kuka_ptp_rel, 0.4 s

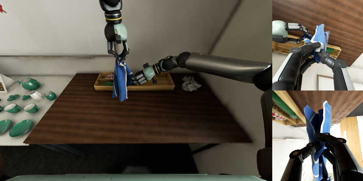R joints 100 40 -105 95 -22 33 -12, 596 20 247, 2 87 -50, -100 3 0, 0, tips 0 -3 142, 23 3 144, 0 14 148, -23 3 144. L joints 145 6 -130 76 -74 56 71, 578 82 403, 8 0 -100, -18 98 -2, 0, tips 0 5 142, 23 -2 143, 0 -14 148, -23 -5 145. Torso joints 689. Base. Head 0 46. Camera 138 -1 617, 69 0 -72, 0 -100 0

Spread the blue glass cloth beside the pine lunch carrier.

R: PTP_REL {A1 8.00, A2 1.55, A3 -1.18, A4 4.31, A5 -9.12, A6 0.12, A7 2.10}
R: SET_thumb({thumb_x 0.0, thumb_y 1.3, thumb_z -0.6})
R: SET_index({index_x 0.0, index_y -1.0, index_z 0.0})
L: PTP_REL {A1 2.01, A2 1.82, A3 -1.04, A4 4.31, A5 2.80, A6 1.53, A7 -12.08}
L: GRIP(0.0)
